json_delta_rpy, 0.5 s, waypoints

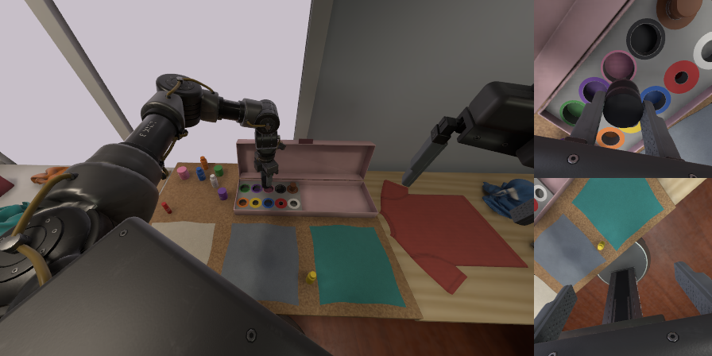R 371 -109 1280, 0 0 -100, 0 -100 0, 110. L 557 298 908, -1 0 -100, -52 -85 0, 39. Base. Head 30 47. Camera 119 40 1462, 59 34 -73, 50 -87 0

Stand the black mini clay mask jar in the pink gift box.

{"right": {"position": {"x": -0.1, "y": -0.1, "z": 0.1}}, "left": {"position": {"x": 45.7, "y": -47.6, "z": -21.3}, "rotation": {"roll": 0.1, "pitch": -0.2, "yaw": 0.0}, "grip": 0.29}, "head": {"pan": -0.1, "tilt": 0.1}}
